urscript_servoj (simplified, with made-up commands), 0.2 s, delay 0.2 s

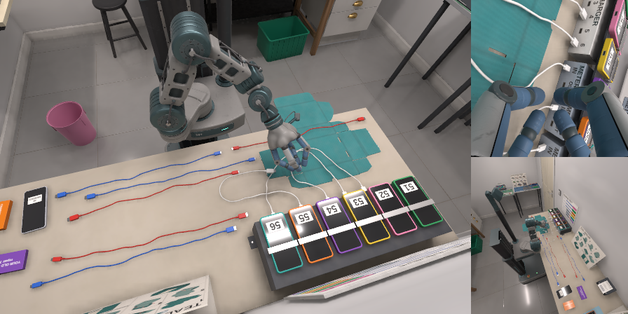R joints 39 -122 16 127 40 2 86, 453 277 914, 69 35 -64, 72 -42 55, 23, tips 0 -21 158, 21 0 158, 0 21 158, -21 0 157. Torso joints 520. Base. Camera 779 -64 1668, -47 17 -86, 29 96 2
servoj([0.6763, -2.1237, 0.2820, 2.2110, 0.6946, 0.0430, 1.5052])
rq_move(219)
set_thumb([0.000, -0.021, 0.158])
set_index([0.021, 0.000, 0.158])
set_middle([0.000, 0.021, 0.158])
set_ring([-0.021, 0.000, 0.157])
set_torso([0.520])
set_base([0.000, 0.000, 0.0000])

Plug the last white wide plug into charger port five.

servoj([0.9642, -2.0514, 0.0394, 2.5349, 0.2970, -0.2524, 1.1078])
rq_move(222)
set_thumb([0.000, -0.020, 0.158])
set_index([0.020, 0.000, 0.158])
set_middle([0.000, 0.020, 0.158])
set_ring([-0.020, 0.000, 0.157])
set_base([0.000, 0.000, 0.0001])
